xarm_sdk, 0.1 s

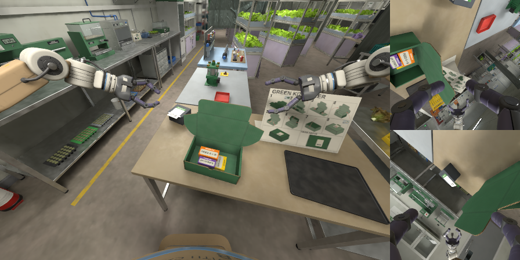R 580 -309 322, 37 77 -52, -82 0 -58, 107, tips 0 -62 146, 0 61 146. L 580 158 321, 37 -76 -53, 82 0 58, 30, tips 0 24 146, 0 -23 147. Base. Head 0 44. Camera 103 -1 597, 72 0 -70, 0 -100 0
right.set_servo_cartesian([579.7, -309.0, 322.1, -132.2, 38.7, -55.3])
right.set_gripper_position(720)
right.move_thumb(0.0, -62.0, 145.9)
right.move_index(0.0, 61.4, 146.5)
left.set_servo_cartesian([579.5, 158.0, 321.3, 132.6, 38.5, 55.6])
left.set_gripper_position(200)
left.move_thumb(0.0, 23.6, 146.0)
left.move_index(0.0, -22.7, 146.5)
base.move(0.0, 0.0, 0.0)
head.move(0.0, 44.1)

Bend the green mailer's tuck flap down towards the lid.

right.set_servo_cartesian([580.7, -310.2, 321.5, -132.2, 38.7, -55.3])
right.set_gripper_position(719)
right.move_thumb(0.0, -61.9, 145.9)
right.move_index(0.0, 61.3, 146.5)
left.set_servo_cartesian([580.4, 157.0, 321.0, 132.6, 38.6, 55.6])
left.set_gripper_position(206)
left.move_thumb(0.0, 23.8, 146.0)
left.move_index(0.0, -23.4, 146.8)
base.move(-3.9, 6.9, -2.1)
head.move(-0.1, 44.0)
